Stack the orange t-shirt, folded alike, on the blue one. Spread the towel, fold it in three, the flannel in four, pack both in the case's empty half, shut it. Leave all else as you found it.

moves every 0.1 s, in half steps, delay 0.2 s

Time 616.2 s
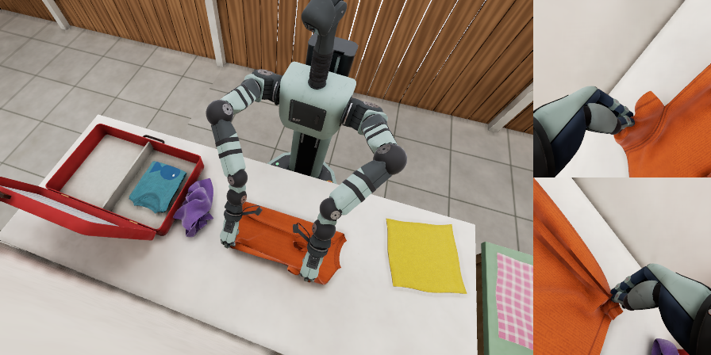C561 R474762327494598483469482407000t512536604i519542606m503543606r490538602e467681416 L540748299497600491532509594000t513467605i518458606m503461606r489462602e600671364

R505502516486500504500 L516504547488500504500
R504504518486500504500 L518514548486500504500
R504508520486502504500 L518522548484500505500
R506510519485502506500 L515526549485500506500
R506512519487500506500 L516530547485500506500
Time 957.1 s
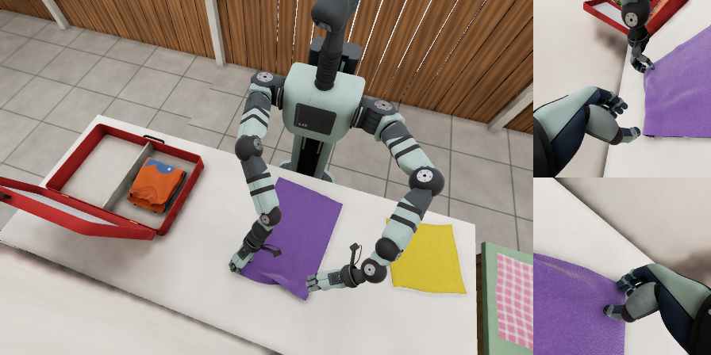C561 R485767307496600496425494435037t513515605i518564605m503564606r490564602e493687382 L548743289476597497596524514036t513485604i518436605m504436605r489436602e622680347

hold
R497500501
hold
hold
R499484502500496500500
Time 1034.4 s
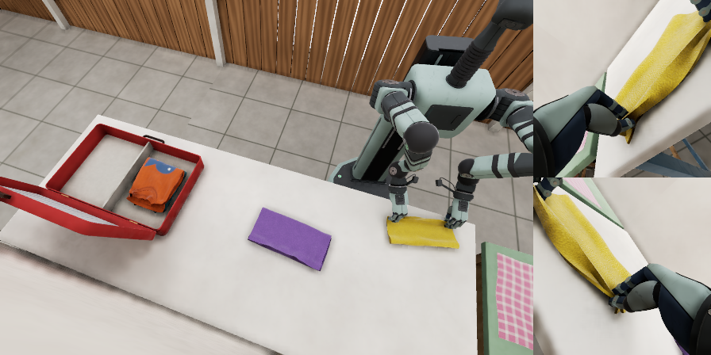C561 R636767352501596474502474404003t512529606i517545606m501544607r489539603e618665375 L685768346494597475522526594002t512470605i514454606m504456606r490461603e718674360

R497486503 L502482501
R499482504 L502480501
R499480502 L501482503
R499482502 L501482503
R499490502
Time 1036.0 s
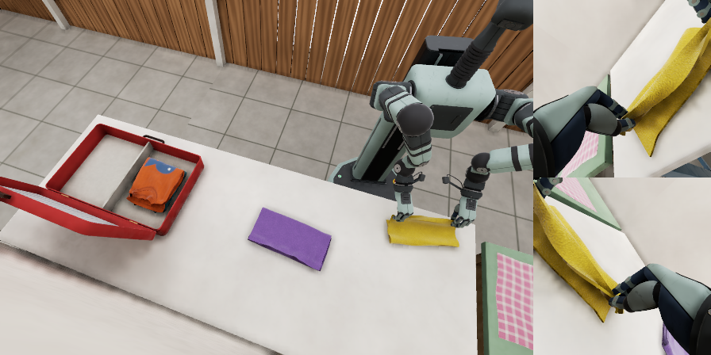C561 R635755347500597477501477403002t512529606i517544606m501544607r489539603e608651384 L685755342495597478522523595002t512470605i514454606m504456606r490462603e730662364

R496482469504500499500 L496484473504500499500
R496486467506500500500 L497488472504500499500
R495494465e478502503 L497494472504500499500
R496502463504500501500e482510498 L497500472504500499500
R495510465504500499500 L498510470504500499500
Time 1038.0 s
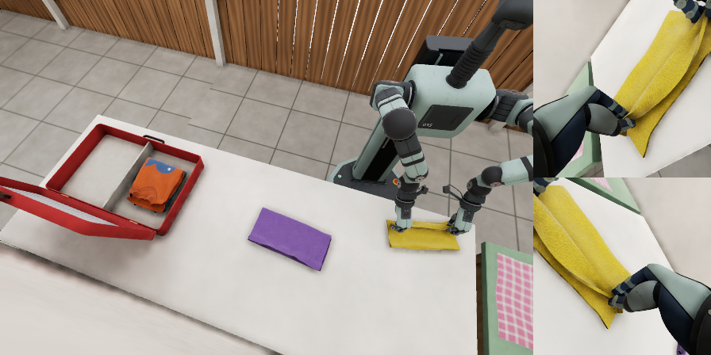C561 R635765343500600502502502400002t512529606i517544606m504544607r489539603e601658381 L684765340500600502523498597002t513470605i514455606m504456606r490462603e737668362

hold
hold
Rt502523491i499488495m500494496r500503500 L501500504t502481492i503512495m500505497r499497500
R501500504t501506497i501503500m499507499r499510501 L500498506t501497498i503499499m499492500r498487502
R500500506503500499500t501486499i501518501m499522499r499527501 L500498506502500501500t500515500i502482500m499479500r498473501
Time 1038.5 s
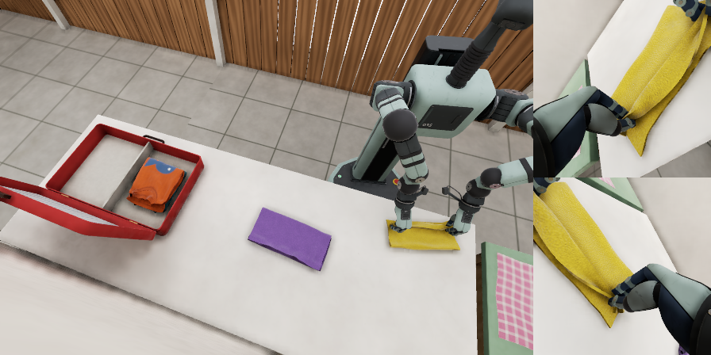C561 R635766343500600504502504400002t512529606i517544606m504544607r489539603e601658381 L684766341501600503523496597002t513470605i514455606m504456606r490461602e736668362

R501500509t501479499i501525500m499525499r500526500 L500500506t499522500i501476500m500477500r499473501
R500500506t500476499i500525498m500520498r501521499 L500500506t499524500i501476499m500481499r501483499
R502498507502500501500t500487499i500514498r502511498 L502500507t499513499i501487499m500489499r502491498
R500498506i500505499m500504499r501506499 L502498507503500499500i501496499r501495498
R502498507m500501500 L502498507m500498500
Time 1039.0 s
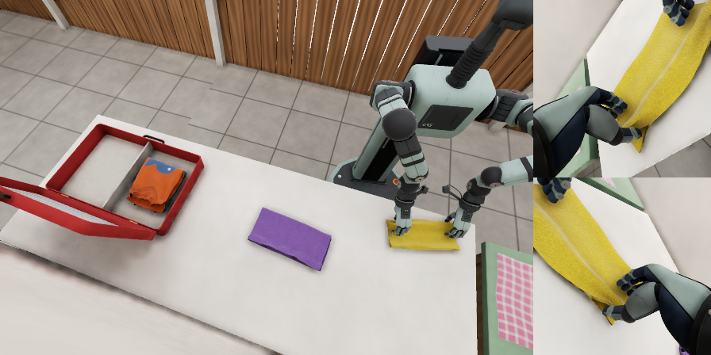C561 R635765344500600505502505400049t513508604i518570605m503569605r489568603e601657382 L684765342501600504523496597049t513492605i517429605m503431605r489433603e737668363

R500500506 L500498506t500499500
R500500506502500501500 L499500508
R500500506t500501500 L500500506502500501500
R502496507 L500498506
R501490509 L502490507
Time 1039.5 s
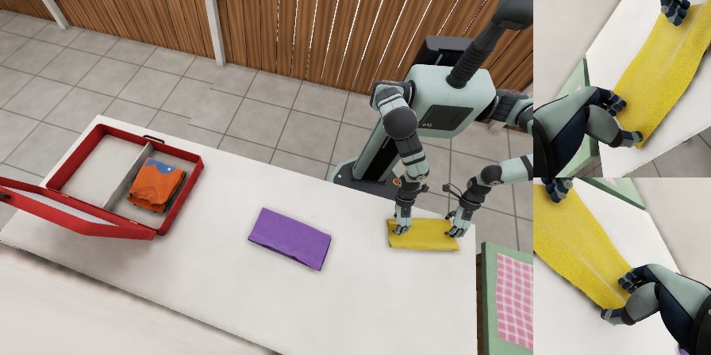C561 R635765346500600507502507400051t513507604i518571605m503571605r490571602e601656382 L685765344501600506523494597050t512492604i518429605m503429605r489429602e736667363

R501482509 L501482509501500498500
R500474506 L500474506
R499468502500498500500 L501468504
R500466500500494500500 L504466499497500501500
R501466498498490499500 L506466496
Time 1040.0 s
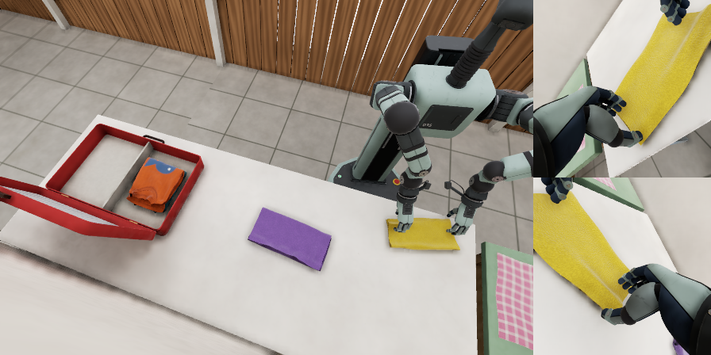C561 R635759347500600507502507400050t513508604i518571605m503571605r490571602e601652385 L685759345502600507523493597050t512492604i518429605m503429605r489429602e737662365

R500468494496486499500 L506468494497500501500
R500472494496486501500 L507472492496500501500
R498478493496488501500 L507478492
R500484494496490499500 L506486494
R499494497498494499500
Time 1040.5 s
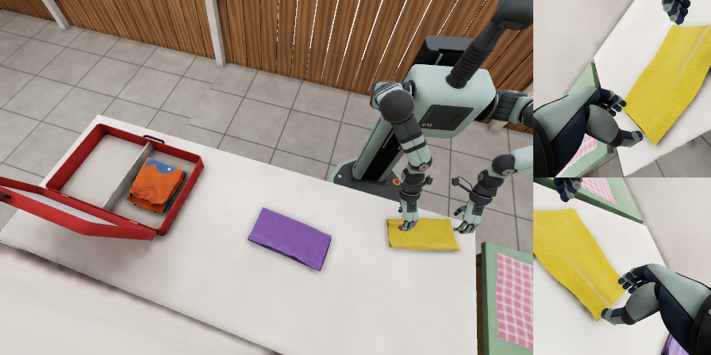C561 R635751345499600504513504401050t513508604i518571605m503571605r490571602e596647390 L686751343501600504523496597050t512492604i518429605m503429605r489429602e741657368

L502498501
hold
hold
L499502502
hold
hold
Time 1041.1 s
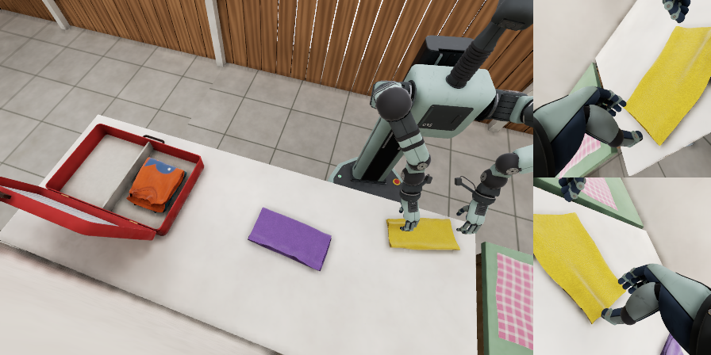C561 R635750344499600503515503401050t513508604i518571605m503571605r490571602e595647391 L687750342501600504523496597050t512492604i518429605m503429605r489429602e742656369

L499504502
hold
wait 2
R506500500500492500500t500497500i500503500m500503500r500503500 L508496501498498499500
R513500498500484500500t500493500i500506500m500507500r500507500 L515492501497496501500
R518500496498476499500i500506500 L521488501497496501500
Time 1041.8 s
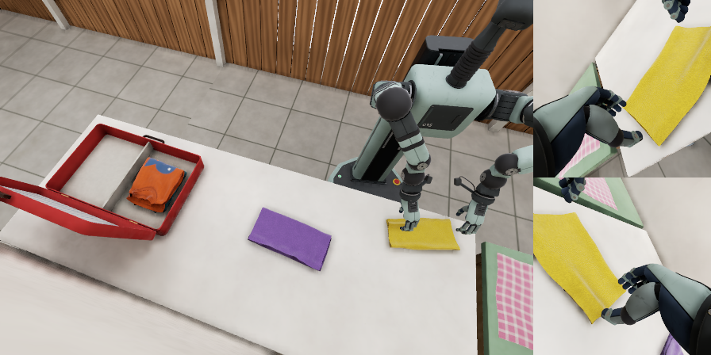C561 R636750344499600503517503402051t513508604i518571605m503571605r490572602e595647391 L687750342501600504522496597050t512492604i518429605m503429605r489429602e742656369

R522502497498470499500e480514497 L525486502498496499500
R524502498498468499500e480516497 L527484503498494499500e529494514
R525502496498468499500 L527484503498494499500
R523502495498468499500 L527484501497494501500
R522502497499468497500 L527484501
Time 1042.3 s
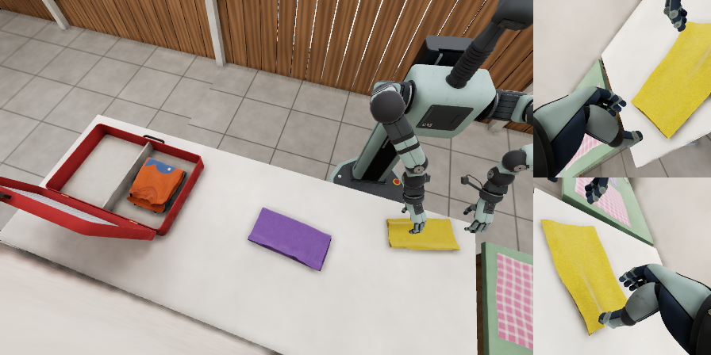C561 R641750343498600502542503409063t513502604i518577605m503577605r490578602e591650390 L693746342500600502518498598050t512492604i518429605m503429605r489429602e748655372

R520502496499468497500 L527486501498496499500
R520502496498468499500 L527486503498496499500
R520502496498468499500 L525486502500496500500
R522504497500468500500 L525484500500496500500
R520504496499470497500 L527486501
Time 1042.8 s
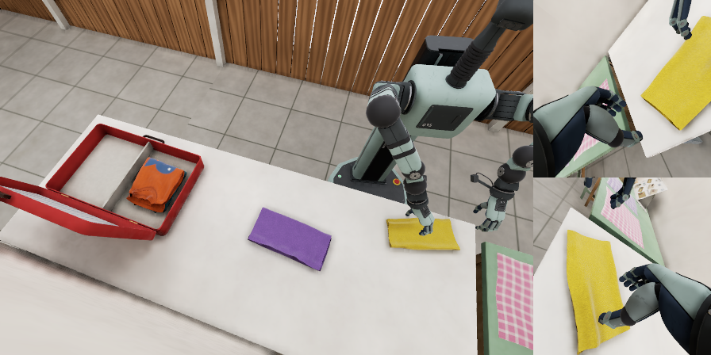C561 R647751341499600501566501425063t513501604i518577605m503577605r490578602e589653389 L700742341500600501514500599050t512492604i518429605m503429605r489429602e756653377

R520504498499468497500 L527486501498498499500
R518504498499468497500 L527486503
R520504496498468499500 L525486502
R520506496498468499500 L525486502
R520508496499466497500 L527486503
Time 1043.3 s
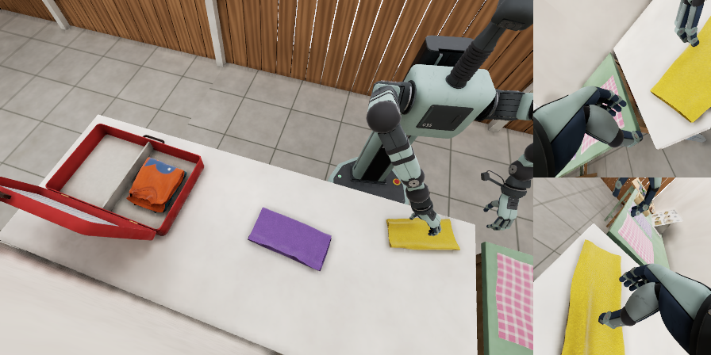C561 R652752340500600500585500447063t513501604i518577605m503577605r490578602e591656386 L707738341500600500512500599050t512492604i518429605m503429605r489429602e763653382

R520514496499464497500 L527486503
R520518496499462497500 L527486503
R518522496499464497500 L527486501
R516526497499466497500 L525486502
R513528498499470497500 L523488501
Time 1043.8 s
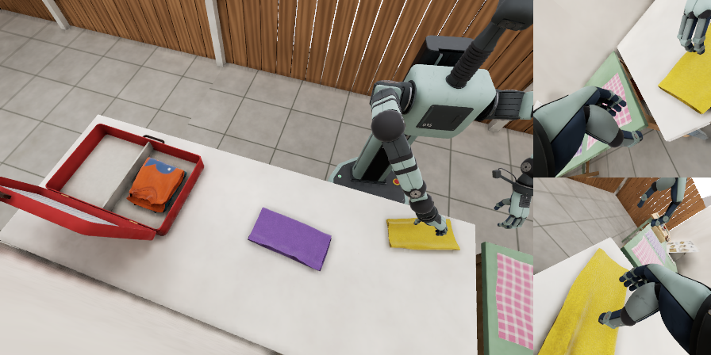C561 R657755338502600499597498476063t513501604i518577605m503577605r490578602e595661381 L714734341500600500512500599050t512492604i518429605m503429605r489429602e771655389

R509530499499476497500 L520492503
R504532499501484498500 L516494501
R502532501501490498500 L512496502
R499530502500494500500 L508496501
R499526502 L504498499
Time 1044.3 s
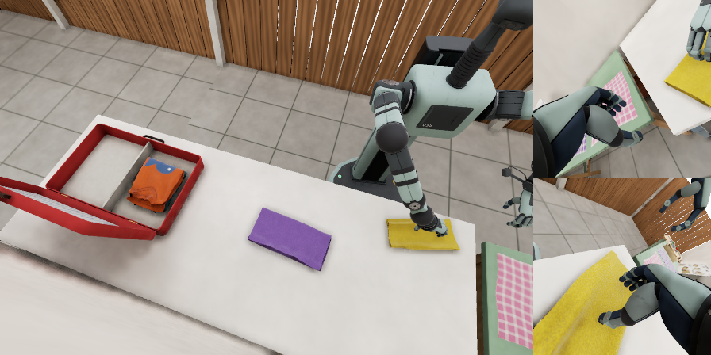C561 R660763338503600500600497496063t513501604i518577605m503577605r490578602e599669377 L719732341500600500512500599050t512492604i518429605m503429605r489429602e777657394

R499514502 L502500501
hold
R497502501
hold
hold
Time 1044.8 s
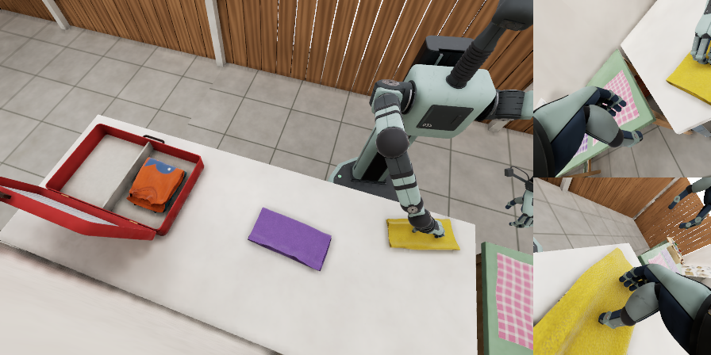C561 R660766338503600500600497497063t513501604i518577605m503577605r490578602e600671376 L720731341500600500512500599050t512492604i518429605m503429605r489429602e777657394

R499506502
R499510502
R499512502
R499510502
hold
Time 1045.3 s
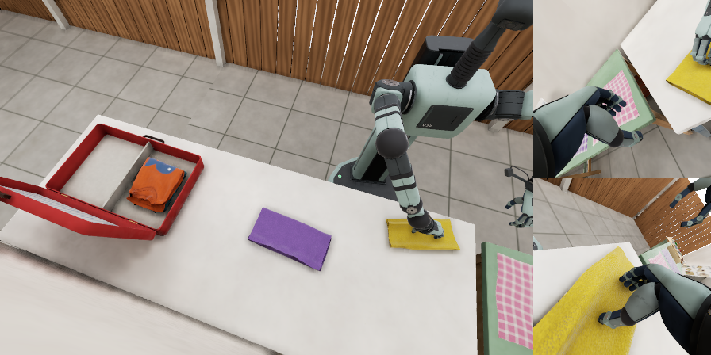C561 R660767338503600500600497497063t513501604i518577605m503577605r490578602e600672375 L720731341500600500512500599050t512492604i518429605m503429605r489429602e777657394

R499504502
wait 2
R499504502t500506500i500497500m500496500r500496500 L499500502
R499506502t500507500i500495500m500495500r500495500
Rt500507500m500495500r500495500
Rt500507500i500495500m500495500r500495500
Rt500507500i500495500m500495500r500495500
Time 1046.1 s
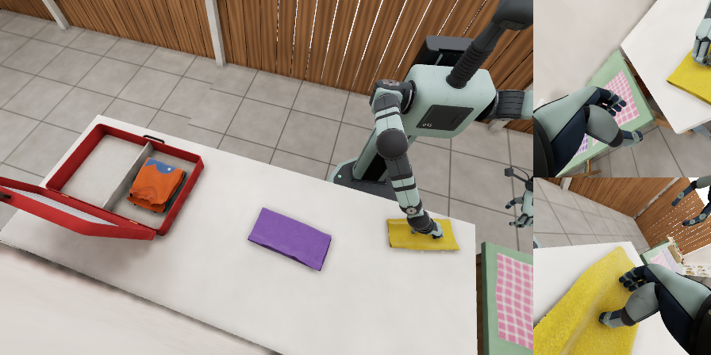C561 R660768338503600500600497497058t513504604i518574605m503574605r490574602e600673375 L720731341500600500512500599050t512492604i518429605m503429605r489429602e777657394

Ri500495500m500495500r500495500
Rt500506500i500495500m500495500r500495500
Rt500506500i500495500m500495500r500495500
Ri500495500m500495500r500495500
Rt500505500i500495500m500495500r500495500
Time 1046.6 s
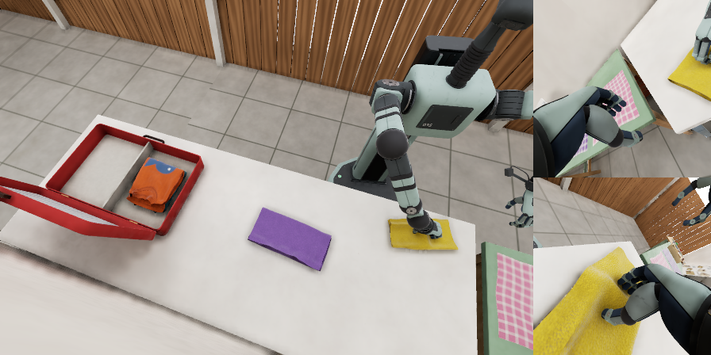C561 R660768338503600500600497497046t512509604i518568605m503568605r490567602e600673375 L720731341500600500512500599050t512492604i518429605m503429605r489429602e777657394

Rt500505500i500495500m500495500r500495500
Ri500495500m500495500r500495500
Rt500505500i500495500m500495500r500495500
Ri500495500m500495500r500495500
Rt501505500i500495500m500495500r500495500
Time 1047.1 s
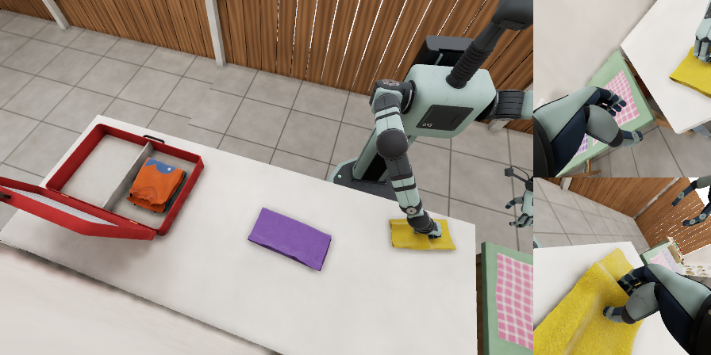C561 R660768338503600500600497497036t512513604i518561605m503561605r490560602e600673375 L720731341500600500512500599050t512492604i518429605m503429605r489429602e777657394

Ri500494500m500495500r500495500
Rt501505500i500494500m500495500r500495500
Rt500505500i500494500m500495500r500495500
Rt500505500i500493499m500495500r500495500
Rt500506500i500493499m500495500r500495500
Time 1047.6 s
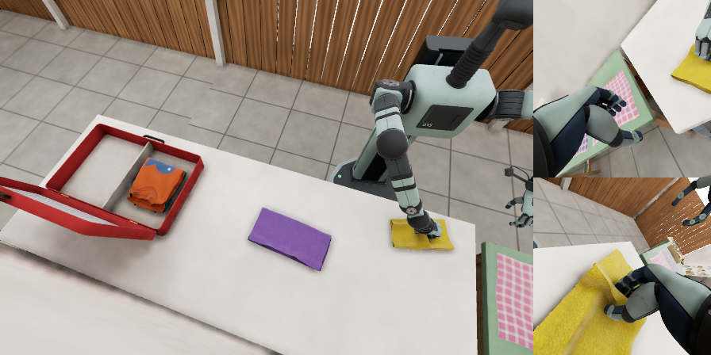C561 R660768338503600500600497497027t512515604i518555606m503555605r490553602e600673375 L720731341500600500512500599050t512492604i518429605m503429605r489429602e777657394

Rt500506500i500493499m500495500r500494500
Rt501507500i500494500m500494500r500494500
Rt501502500i500494500m500494500r500494500
Ri500493500m500494500r500494499
Ri500492498m500493499r500493499
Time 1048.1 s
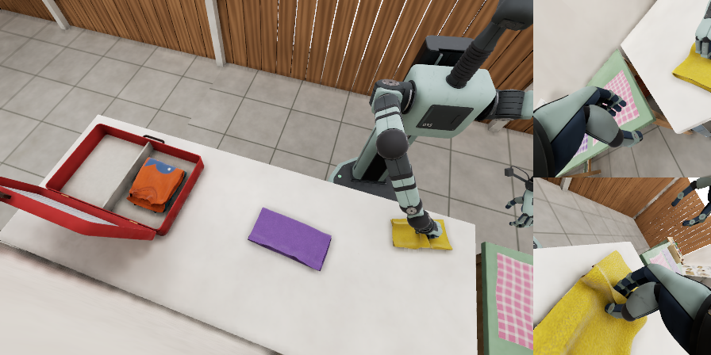C561 R660768338503600500600497497018t512518605i518549606m503549606r489546603e600673375 L720731341500600500512500599050t512492604i518429605m503429605r489429602e777657394

Ri500492498m500493499
Ri500493498m500493499
Rt500510499i499496499m500498499
Rt501519496i498492497m501496497
Rt502527493i498488495m501493496
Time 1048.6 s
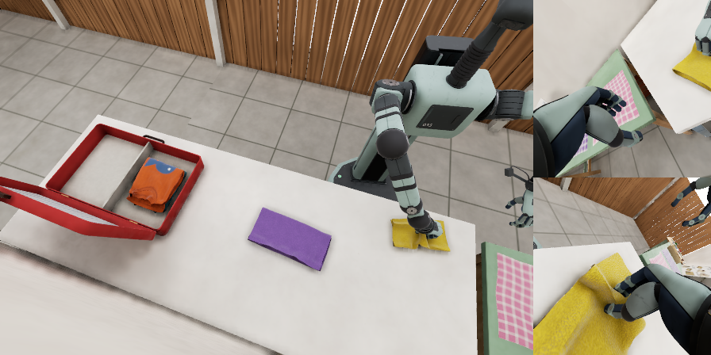C561 R660768338503600500600497497013t513516605i519542605m503542606r489539602e601673375 L720731341500600500512500599050t512492604i518429605m503429605r489429602e777657394

Rt502527492i498487494
hold
R497500501m501493496
R497490503t502525492i497487494m501492496
R499476504
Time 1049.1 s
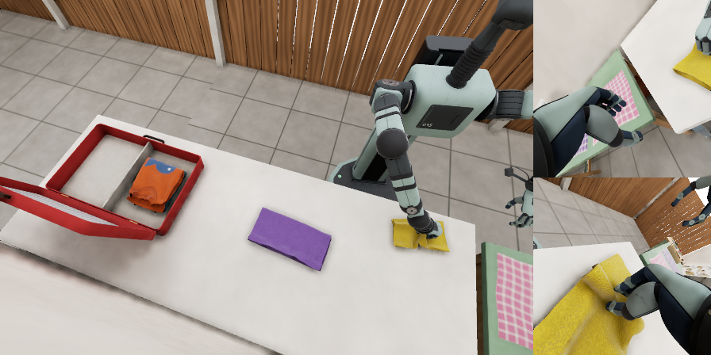C561 R660768338503600500600497497008t513520605i520541605m503541606r489539602e600672375 L720731341500600500512500599050t512492604i518429605m503429605r489429602e777657394

R499462502t502525492e488476511
R499458502
R499460502
R499468502
R499476502
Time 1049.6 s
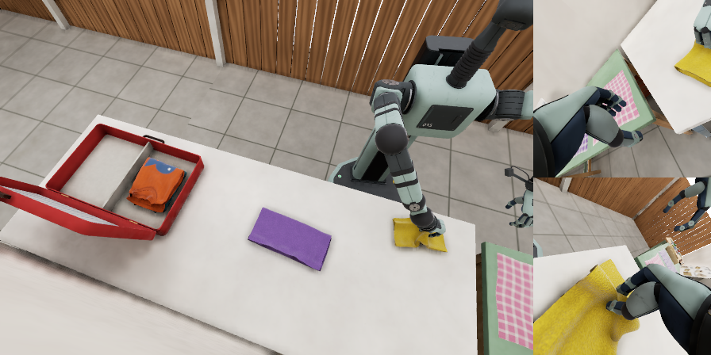C561 R660760338503600500600497497007t512521605i516541605m505540606r489539602e598667378 L720731341500600500512500599050t512492604i518429605m503429605r489429602e777657394

R499486502
hold
hold
hold
R499498502
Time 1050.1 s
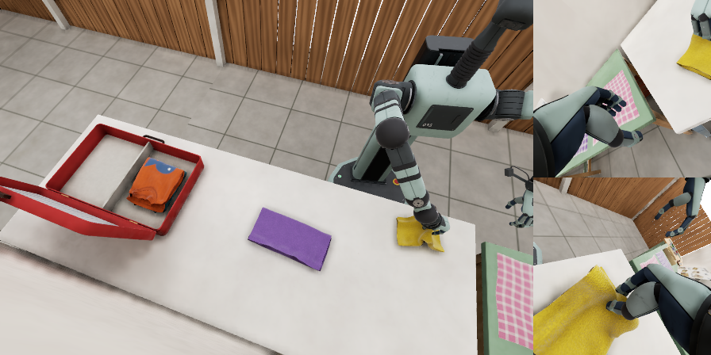C561 R660755338503600500600497497007t512521605i516541605m505540606r489539602e598664379 L720731341500600500512500599050t512492604i518429605m503429605r489429602e777657394

R499480502
R499460502
R499442502
R499434504500502500500
R497438503
R495448503500506500500
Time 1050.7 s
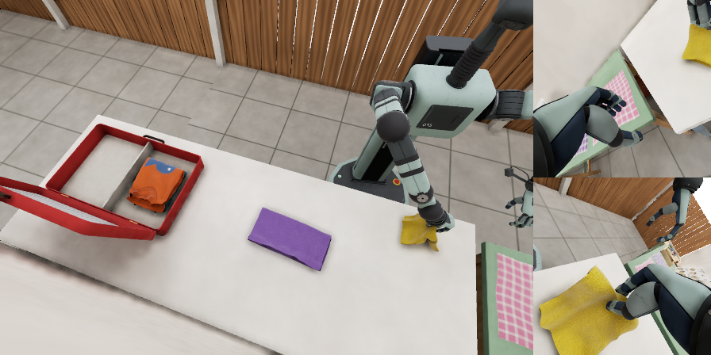C561 R660744338503600500600497497007t512521605i516541605m505540606r489539602e597657383 L720731341500600500512500599050t512492604i518429605m503429605r489429602e777657394

R489456501499512502500
R482460498501520503500
R472466497501530503500
R463474496501536504500
R458482494501538504500
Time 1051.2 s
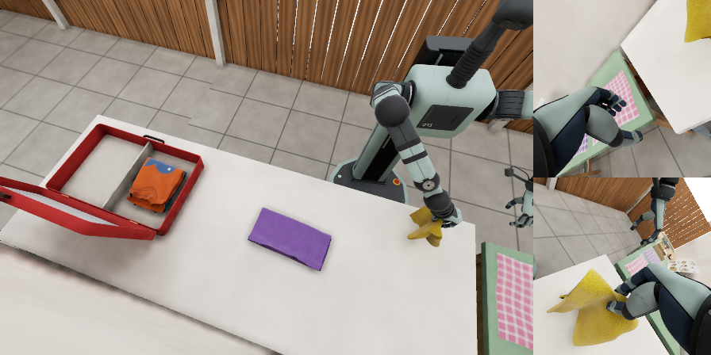C561 R656732337502600500598498482007t511521605i516541605m505540606r489539602e593650389 L720731341500600500512500599050t512492604i518429605m503429605r489429602e777657394

R460488493501536503500e473488525
R463496492502534501500
R463500492500534500500
R463502492500532500500i500487494
R463500492499532502500
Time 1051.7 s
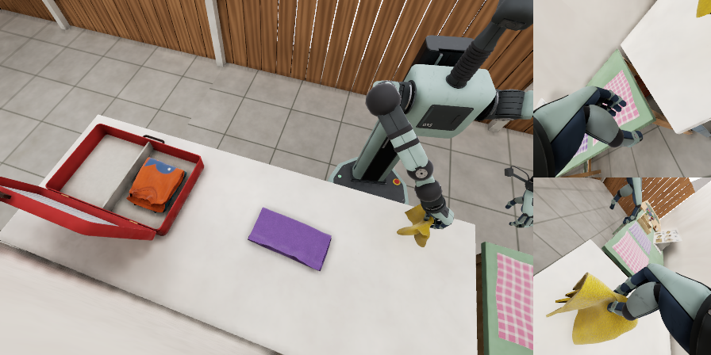C561 R646729335500600500588500452007t509521604i516541605m505541606r489539602e587646395 L720731341500600500512500599050t512492604i518429605m503429605r489429602e777657394

R463500490499532502500
R462500487500532500500
R462500487500532500500t506526492m499491496
R460500487500532500500
R462500487500532500500
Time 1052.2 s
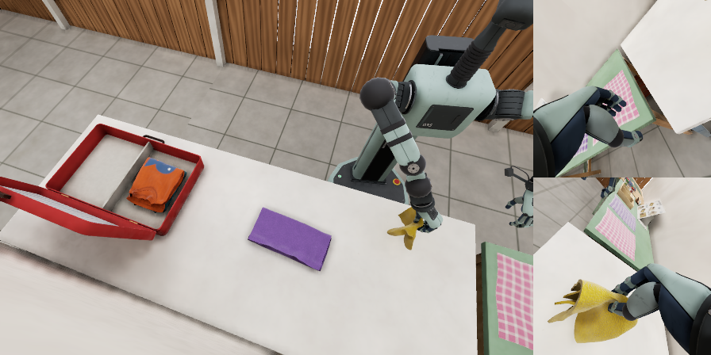C561 R636729332500600500570500429007t508521604i518540605m505541606r489540603e584645399 L720731341500600500512500599050t512492604i518429605m503429605r489429602e777657394

R461500485500532500500i498487494
R461502483500532500500
R461502483500534500500
R460500482499534502500
R460500482499532502500t509527492
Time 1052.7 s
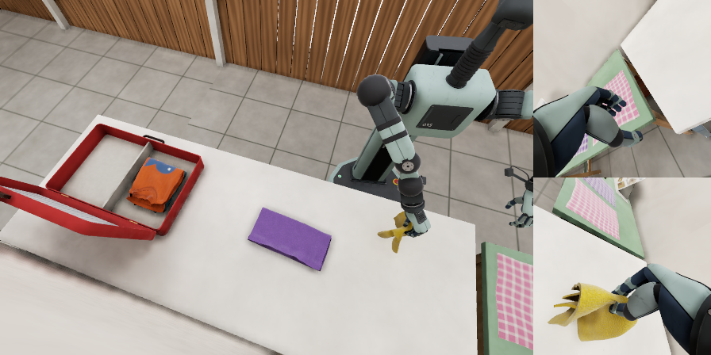C561 R626729327500600500547500412006t505521604i517539604m505541606r489540603e582644401 L720731341500600500512500599050t512492604i518429605m503429605r489429602e777657394

R460502482500532500500
R458502480500532500500
R457500477500532500500
R459500478500532500500
R457502477500532500500
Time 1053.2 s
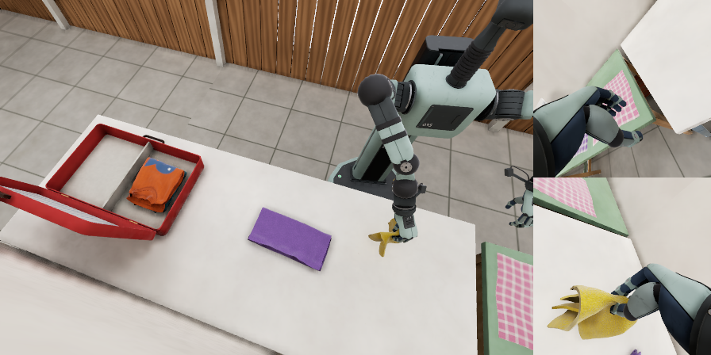C561 R615729322500600500520500402006t503521604i517538604m505541606r489541603e583644400 L720731341500600500512500599050t512492604i518429605m503429605r489429602e777657394

R457502477499532502500
R455502476499534502500
R455500476500532500500i499490495
R457502477500530500500r502495498e503514486
R463500477500526500500e505514485
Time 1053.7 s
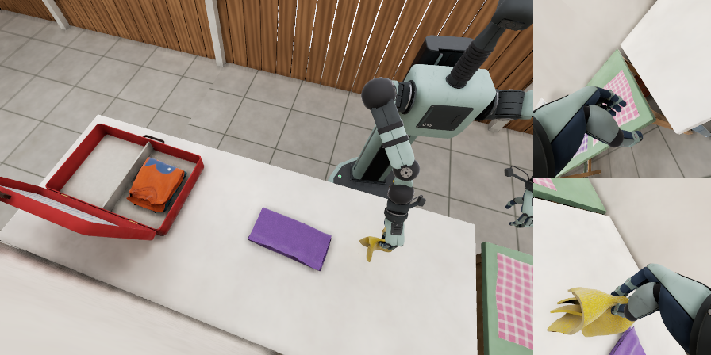C561 R604729315500600500491500400005t502521604i517537604m505541606r489541603e586645397 L720731341500600500512500599050t512492604i518429605m503429605r489429602e777657394

R472502482500522500500e506508487
R479500489500516500500e508504490
R489500496e506502496
hold
hold
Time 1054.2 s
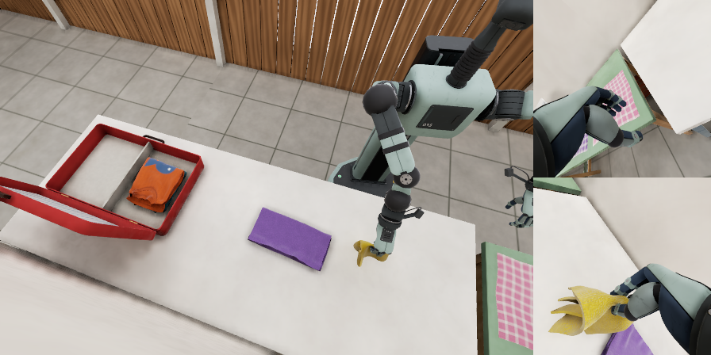C561 R597729311500600500474500403004t501521604i518536603m505541606r490541604e587648395 L720731341500600500512500599050t512492604i518429605m503429605r489429602e777657394

hold
hold
hold
hold
R499502502
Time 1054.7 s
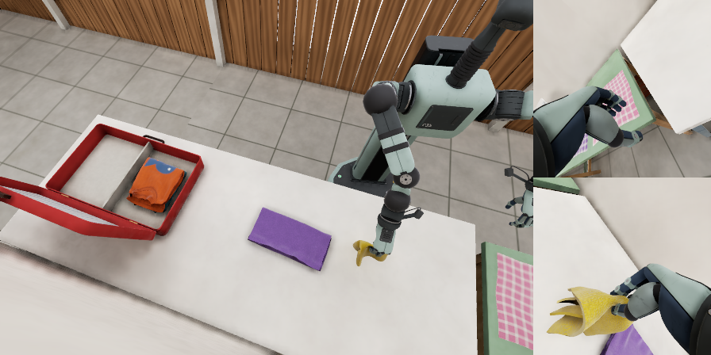C561 R597729311500600500474500403004t501521604i518536603m505541606r490541604e587647395 L720731341500600500512500599050t512492604i518429605m503429605r489429602e777657394

hold
hold
hold
hold
hold
B500499500
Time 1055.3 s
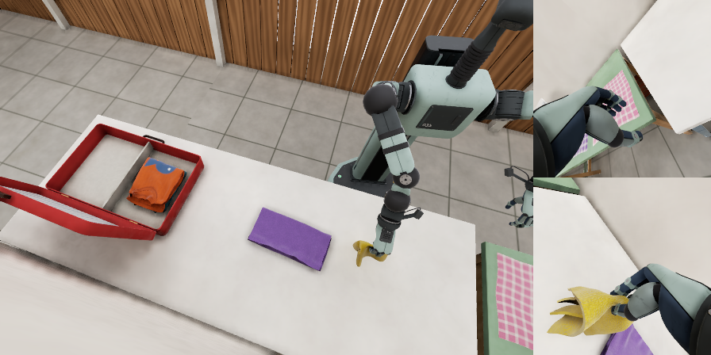C561 R597729311500600500474500403004t501521604i518536603m505541606r490541604e587648395 L720731341500600500512500599050t512492604i518429605m503429605r489429602e777657394

B499494500
B498487501
B497480502
B495473502
B494466503
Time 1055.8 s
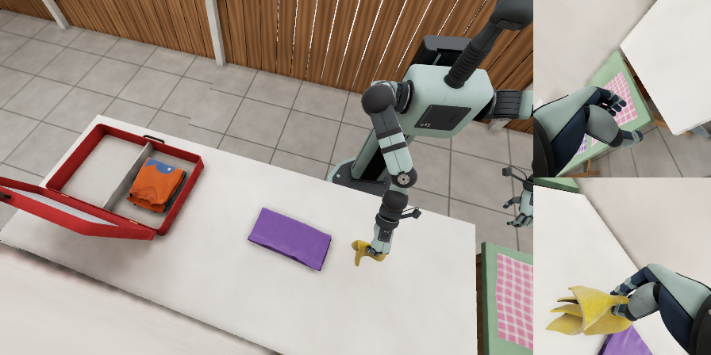C561 R593729312500600500475500403004t501521604i518536603m505541606r490541604e582648396 L716731342500600500512500599050t512492604i518429605m503429605r489429602e773657396

B493460503
B492454504
B491448504
B491442505
B490438505
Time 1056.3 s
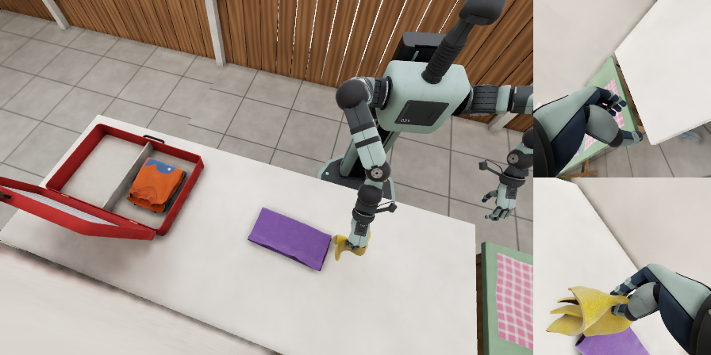C561 R574729317500600500476500403004t501521604i518536603m505541606r490541604e562648401 L697731349500600500511500599050t512492604i518429605m503429605r489429602e753657404

B489434505
B489431505
R499500502 B488429506
B488428506
B488426506
